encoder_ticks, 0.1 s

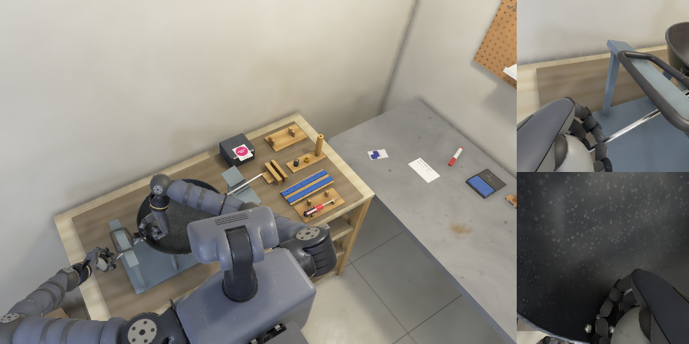R joints 53 -1 -50 64 65 -97 157, 530 115 168, -2 84 -54, -43 -49 -76, 0, tips 18 35 106, 19 54 108, 7 45 62, -10 43 56, -22 42 51. L joints 82 57 -125 88 165 -11 -30, 535 234 94, -15 -62 -77, -99 10 11, 0, tips 17 -41 105, 19 -56 107, 7 -45 63, -10 -43 56, -22 -41 51. Torso joints 773. Base. Camera -297 181 1478, 52 -33 -78, -51 -86 2
2653,2034,1484,2780,2792,946,3836,0,18,35,106,19,54,108,7,45,62,-10,43,56,-22,42,51,2981,2693,622,3053,3928,1925,1704,0,17,-41,105,19,-56,107,7,-45,63,-10,-43,56,-22,-41,51,773,0,0,2048

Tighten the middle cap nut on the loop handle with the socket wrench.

2655,2031,1483,2774,2792,946,3834,0,19,39,104,20,51,105,7,45,63,-10,43,56,-22,42,51,3031,2639,566,2978,3877,1791,1814,1,21,-62,92,28,-27,74,7,-45,63,-11,-42,56,-21,-41,52,771,0,0,2048
